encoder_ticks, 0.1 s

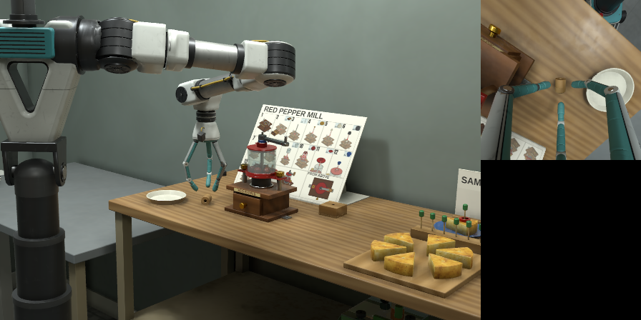R joints 66 79 -89 124 73 -74 -5, 420 -395 56, 0 0 -100, 61 79 0, 51, tips 0 -32 199, 28 16 200, -28 16 200. Torso joints 509. Base. Camera -1521 -477 566, 98 -1 -21, -1 -100 1
2795,2944,1039,3458,2876,1201,1993,51,0,-32,199,28,16,200,-28,16,200,509,0,0,2048

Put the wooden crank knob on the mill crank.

2793,2944,1038,3457,2872,1205,1994,51,0,-31,199,28,17,200,-27,17,200,509,0,0,2048
